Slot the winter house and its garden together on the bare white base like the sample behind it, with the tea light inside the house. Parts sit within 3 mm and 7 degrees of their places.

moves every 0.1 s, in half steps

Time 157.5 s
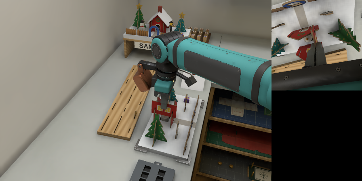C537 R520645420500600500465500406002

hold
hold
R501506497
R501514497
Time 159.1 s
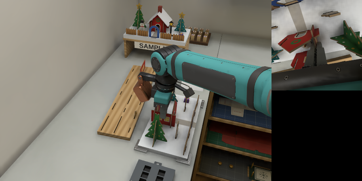C537 R520656420500600500465500406014

hold
hold
R501494497
R501474497
R502450499
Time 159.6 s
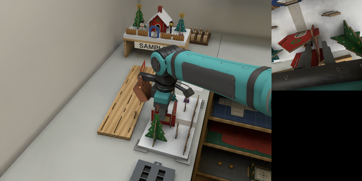C537 R519655420500600500465500406026

R501416508
R497392520500502500500
R493390543500512500500
R488406566500524500500
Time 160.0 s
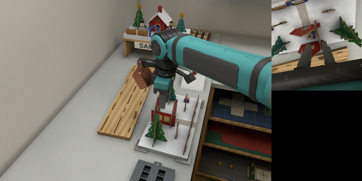C537 R519641423500600500464500407026

R486438585500536500500
R483466597500544500500
R481490598500550500500
R482502598500552500500
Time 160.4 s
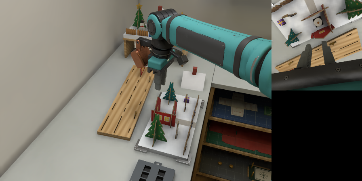C537 R516633437500600500445500417026

R483508598500552500500
R484510596500550500500
R483510597500550500500
R482512597501550499500
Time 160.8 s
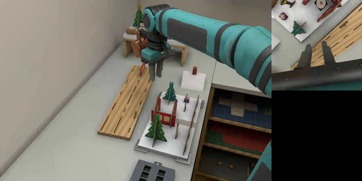C537 R513635453500600500423499436026

R482510597501552498500
R482510598503550500500
R483510597502550501500
R483510597502550501500
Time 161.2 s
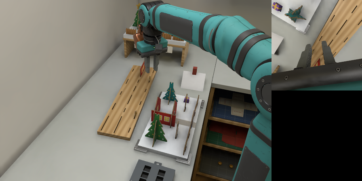C537 R510637469500600500408500460026

R482510597500552500500
R481510597500552500500
R482512597500550500500
R481512596502550500500
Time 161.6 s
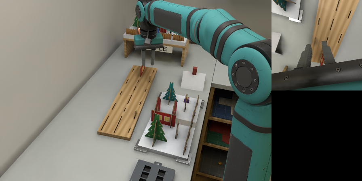C537 R507639485500600499401500488026

R482512597502550500500
R481516595502550500500
R482526596500546500500
R482540594500538500500
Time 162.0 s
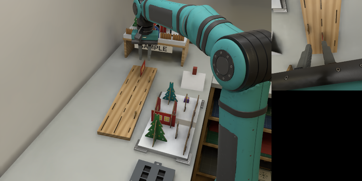C537 R504641501500600500401500516026

R487550573500526500500
R491552545
R496536517
R499518502502500499500
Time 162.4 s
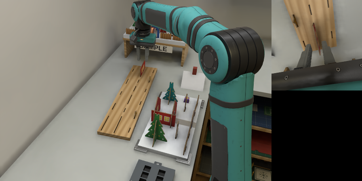C537 R503650510500600499404500527026

hold
hold
R499498498
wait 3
R499496496
hold
hold
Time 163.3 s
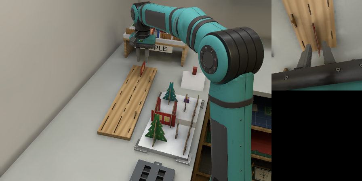C537 R502651511500600500404500526026

R499516496
R501534496
R501546496
R501542498
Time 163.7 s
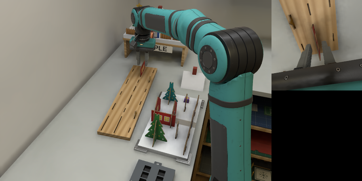C537 R503656510500600500404500526026

R499526498
hold
hold
hold
hold
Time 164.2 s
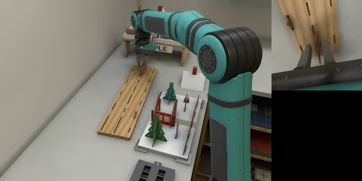C537 R502659510500600500404500526026

R501498498500500500474
hold
hold
hold
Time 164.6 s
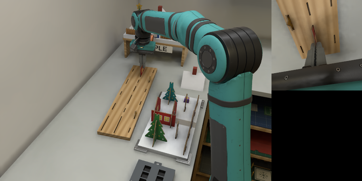C537 R503659510500600500404500526002

R499486498
R499466498
R500436494
R504406484
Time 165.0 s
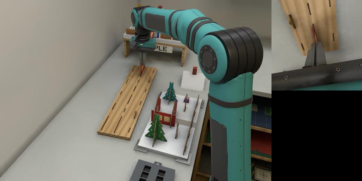C537 R503653510500600500404500527002

R508390469500496500500
R513388449500490500500
R518404435500480500500
R519426429500468500500
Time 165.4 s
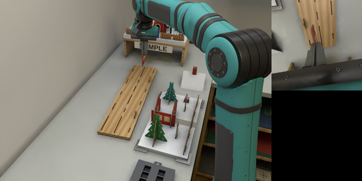C537 R505637503500600500402500520002

R521446430500458500500
R520462429500454500500
R520470429500452500500
R520476425500452500500
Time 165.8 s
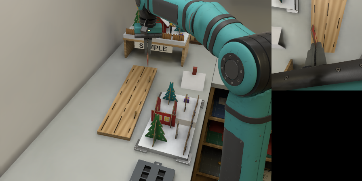C537 R508631492500600500400500495002

R521478424500452500500
R522484424500452500500
R522486424500452500500
R523490423500452500500
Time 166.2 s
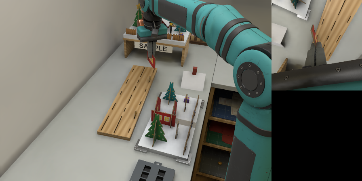C537 R512628480500600500405500468002

R523492423500452500500
R522494423500452500500
R522496422500452500500
R523496424500452500500
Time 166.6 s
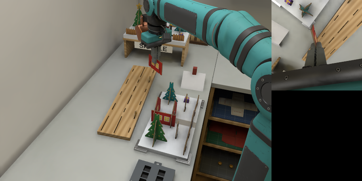C537 R515628468500600500417500444002

R523496422500452500500
R523498423500452500500
R523500423498452499500
R522502424499452499500
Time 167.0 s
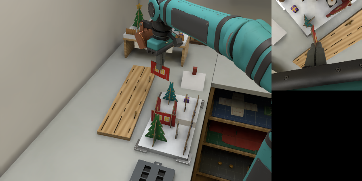C537 R519628456500600500435500424002

R523504425499452499500
R524504424500452500500
R525510420500456500500
R524520416500462500500
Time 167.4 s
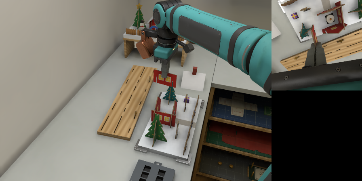C537 R522629444500600500457501410002

R521530424500472500500
R517538444
R511534468
hold
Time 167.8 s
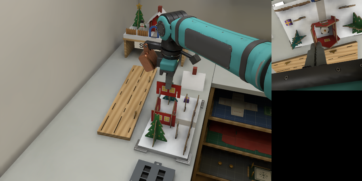C537 R525635435500600500466501406002

R502508495
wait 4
R502498499
hold
hold
R502508499
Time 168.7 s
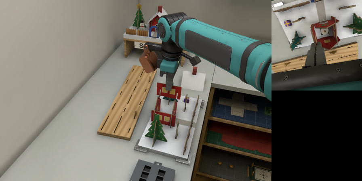C537 R525636435500600500466500406002

R501516497
R501524497
R501528497
R502534499
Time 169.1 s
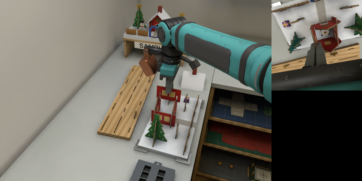C537 R525640435500600500466500406002

R502538499
R502530499
hold
hold
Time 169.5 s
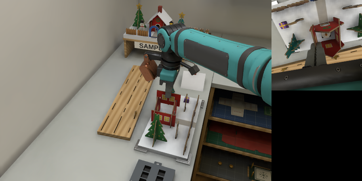C537 R525644435500600500466500406002

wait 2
R499506498
R499514498
R499522498
R501528497
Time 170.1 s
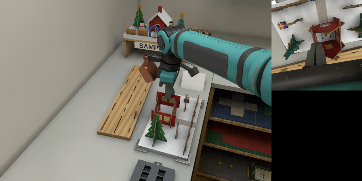C537 R525646435500600500466500406002

R501534497
R501540497
R502540499
R500536500
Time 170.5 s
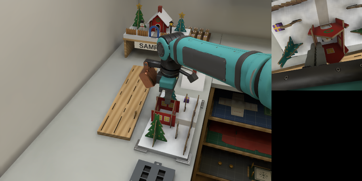C537 R525652435500600500466500406002

R502524499
hold
R501502497
hold
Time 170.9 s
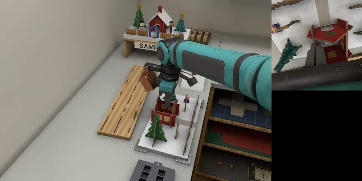C537 R525656435500600500466500406002

hold
R499500498498500501524
hold
hold
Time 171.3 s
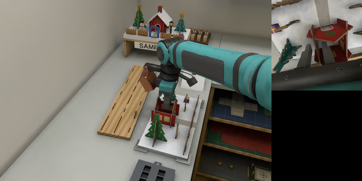C537 R525656435500600500466500406026

hold
R502486499
R502466499
R499436498
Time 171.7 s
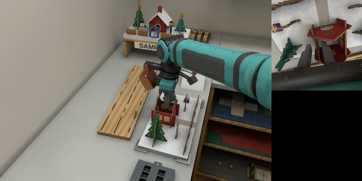C537 R525653435500600500466500406026

R492408496
R486400497502506499500
R477412496500514500500
R473436495500526500500
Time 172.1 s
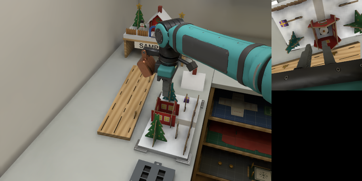C537 R523639435500600500462500408026

R468458495500538500500
R470472496500544500500
R469484496500548500500
R467490496500548500500
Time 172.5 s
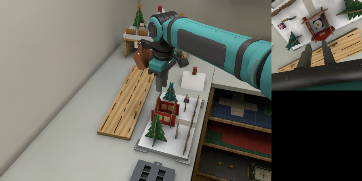C537 R517635434500600500441500419026

R466494496500550500500
R466498496501550502500
R466502496501550501500
R467504494501548501500
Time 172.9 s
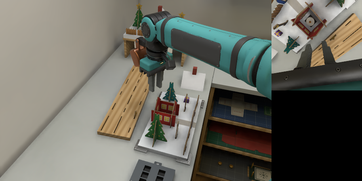C537 R512635434500600500421500439026

R467506493500548500500
R466508495500548500500
R467510496500548500500
R468512496500548500500
